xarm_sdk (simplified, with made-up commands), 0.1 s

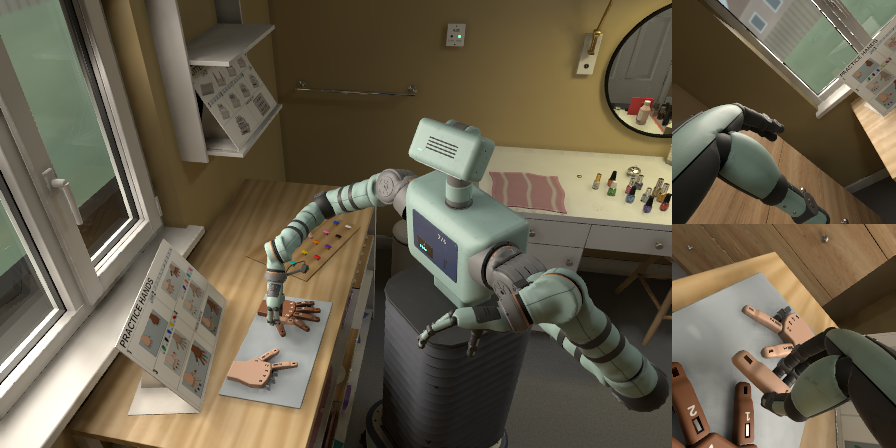R 474 -221 851, 0 0 -100, 65 76 0, 14, tips 13 26 104, 18 52 105, 3 52 105. L 355 363 1250, 38 -17 -91, -82 38 -42, 81, tips 13 10 103, 18 -89 104, 3 -90 105. Base. Camera 783 802 1930, -37 -73 -58, -88 47 -3
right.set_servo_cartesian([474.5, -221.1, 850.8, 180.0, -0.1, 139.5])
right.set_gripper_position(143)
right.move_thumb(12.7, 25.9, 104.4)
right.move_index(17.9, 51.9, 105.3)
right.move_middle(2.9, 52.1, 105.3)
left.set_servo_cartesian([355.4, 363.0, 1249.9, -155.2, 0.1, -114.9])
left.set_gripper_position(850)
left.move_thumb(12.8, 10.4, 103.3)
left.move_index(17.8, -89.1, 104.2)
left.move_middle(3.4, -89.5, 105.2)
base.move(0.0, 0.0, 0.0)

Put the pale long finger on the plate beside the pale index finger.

right.set_servo_cartesian([492.2, -170.1, 847.2, 180.1, -0.2, 142.0])
right.set_gripper_position(2)
right.move_thumb(13.4, 37.0, 101.2)
right.move_index(17.5, 45.9, 103.6)
right.move_middle(3.1, 48.1, 103.8)
left.set_servo_cartesian([355.4, 363.2, 1249.7, -155.2, 0.1, -115.0])
left.move_thumb(12.7, 10.3, 103.3)
left.move_index(17.8, -89.1, 104.3)
